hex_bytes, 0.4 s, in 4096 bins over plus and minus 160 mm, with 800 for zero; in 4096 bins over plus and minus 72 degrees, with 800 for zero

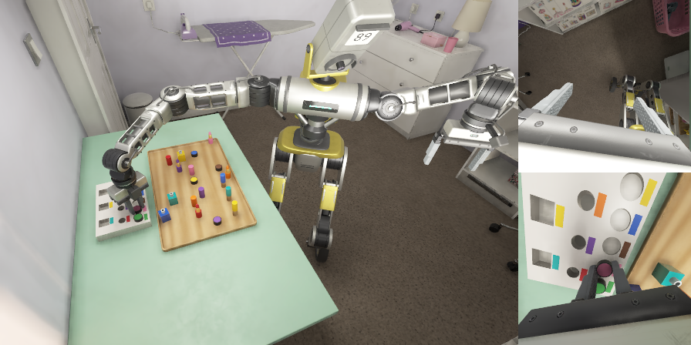R -399 736 626, 0 100 0, 60 0 80, 27. L 550 484 596, 0 100 0, -98 0 19, 110. Base. Camera 781, 2 67 74, 100 -3 0

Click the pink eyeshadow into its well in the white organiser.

8037FB7F8800800800AAE800800800800800800000800800800
